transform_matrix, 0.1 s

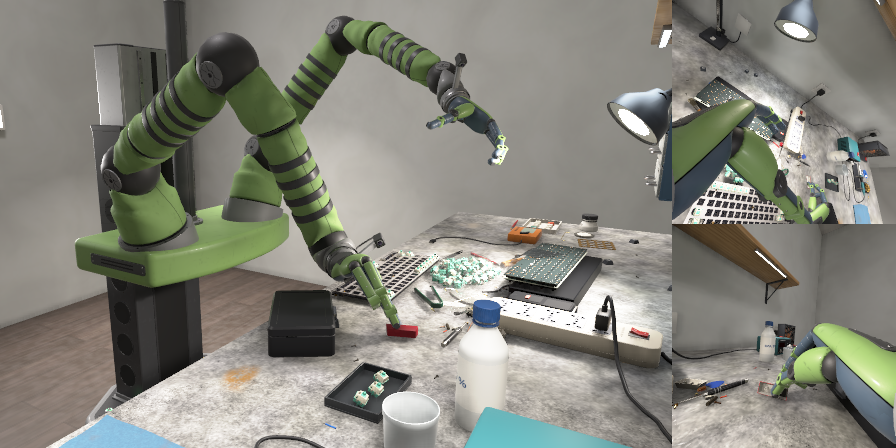R 717 -300 22, 73 -32 -61, 23 -73 65, 0, tips 17 32 147, 16 47 143, 6 34 74. L 710 33 280, 3 -91 -42, -87 -23 43, 118, tips 15 27 141, 23 -110 144, 6 -110 144. Camera 1005 -985 345, -48 85 -22, 87 50 1
right matrix: 0.645 0.228 0.729 0.717 0.612 -0.725 -0.315 -0.300 0.457 0.650 -0.607 0.022; gripper: 0.000; thumb: 0.017 0.032 0.147; index: 0.016 0.047 0.143; middle: 0.006 0.034 0.074
left matrix: 0.485 -0.874 0.029 0.710 -0.353 -0.226 -0.908 0.033 0.800 0.430 -0.418 0.280; gripper: 0.118; thumb: 0.015 0.027 0.141; index: 0.023 -0.110 0.144; middle: 0.006 -0.110 0.144

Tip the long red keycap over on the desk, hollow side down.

right matrix: 0.648 0.232 0.726 0.718 0.607 -0.732 -0.308 -0.301 0.460 0.640 -0.615 0.021; thumb: 0.017 0.033 0.147; index: 0.016 0.046 0.143; middle: 0.006 0.034 0.072
left matrix: 0.484 -0.875 0.029 0.710 -0.353 -0.226 -0.908 0.033 0.801 0.429 -0.418 0.280
